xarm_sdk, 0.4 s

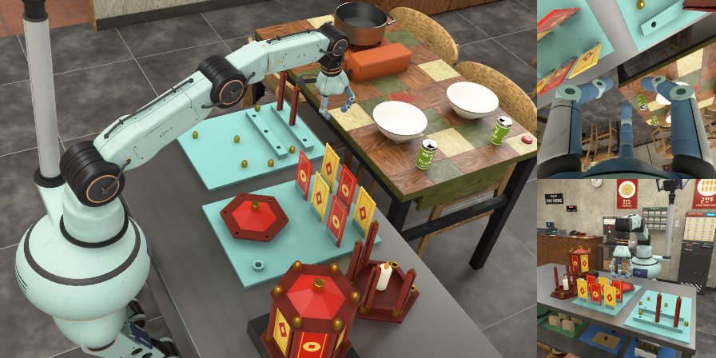R 733 78 1071, 21 2 -98, 85 50 19, 47, tips 0 -31 147, 27 16 147, -28 16 147. Base. Camera -235 -1085 2186, 40 60 -69, 87 -48 8
arm.set_servo_cartesian([732.7, 77.7, 1071.1, 169.1, 4.9, 119.4])
arm.set_gripper_position(279)
arm.move_thumb(0.0, -30.9, 146.8)
arm.move_index(26.9, 15.9, 146.7)
arm.move_middle(-27.5, 15.9, 146.6)
base.move(0.0, 0.0, 0.0)

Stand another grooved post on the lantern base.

arm.set_servo_cartesian([733.2, 78.7, 1071.1, 169.2, 5.0, 119.4])
arm.set_gripper_position(280)
arm.move_thumb(0.0, -30.2, 146.5)
arm.move_index(26.2, 15.1, 146.7)
arm.move_middle(-27.6, 15.9, 146.5)
base.move(0.8, 45.7, -0.2)
